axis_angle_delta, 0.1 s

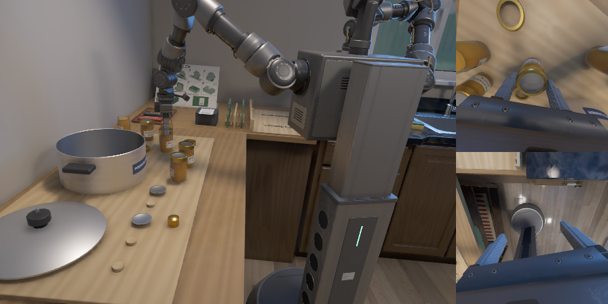R 352 -161 336, 0 0 -100, 0 -100 0, 110. L 325 620 107, 1 0 -100, -100 -3 -1, 58. Base. Camera -896 619 508, 91 -20 -37, -19 -98 7

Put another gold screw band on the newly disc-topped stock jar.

right position: 0.1 0.1 0.0; rotation: -0.76 0.64 0.07 0.1
left position: 0.1 0.1 -0.3; rotation: 0.00 0.00 -1.00 21.1; gripper: 4.6
base: 0.0 0.0 0.0
